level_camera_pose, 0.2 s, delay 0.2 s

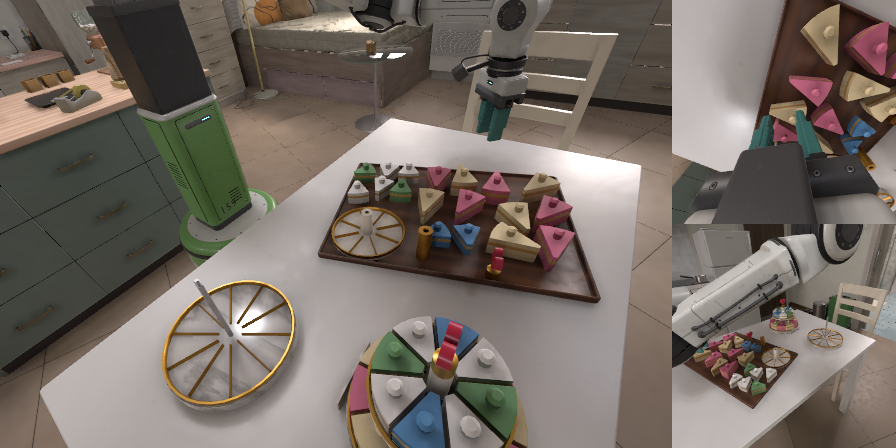R 311 337 657, -1 100 0, 19 0 -98, 34. Base. Camera 484, -7 66 75, 99 10 0
R578584414499600500519500402034 B500500500

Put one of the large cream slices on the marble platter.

R598591402500600500541500409034
